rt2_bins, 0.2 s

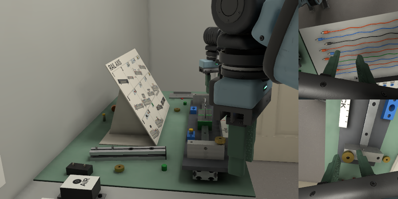R 375 -379 971, 0 0 -100, 93 37 0, 36. L 367 380 1067, -1 0 -100, 38 92 0, 36. Base. Camera 425 764 1268, 18 -94 -28, -98 -17 -3

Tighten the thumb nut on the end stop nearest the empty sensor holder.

0 128 128 127 126 128 211 171 128 128 128 128 128 128 171 128 128 128
